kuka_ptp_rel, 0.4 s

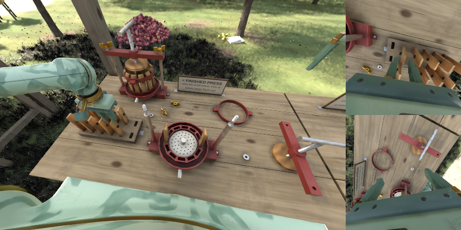R joints 133 60 -112 91 -116 125 -139, 471 -384 1172, 0 0 -100, -83 -56 0, 110. L joints 98 72 -101 128 115 -99 -93, 367 307 972, 0 0 -100, 0 100 0, 27. Torso joints 343. Base. Head 9 54. Camera 137 11 1369, 58 9 -81, 15 -99 0

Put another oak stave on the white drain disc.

L: PTP_REL {A1 -5.20, A2 -0.98, A3 -1.01, A4 -1.52, A5 -6.94, A6 5.05, A7 -1.32}
